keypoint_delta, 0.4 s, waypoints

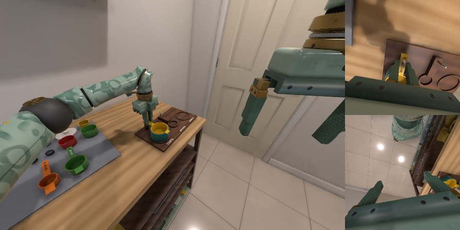R 188 131 148, 0 100 0, -99 0 15, 110. L -117 335 450, 0 100 0, 58 0 81, 17. Base. Camera 409, 0 55 83, 100 0 0

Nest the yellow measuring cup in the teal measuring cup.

R500500500 L500500500511500515489500485 B500500500
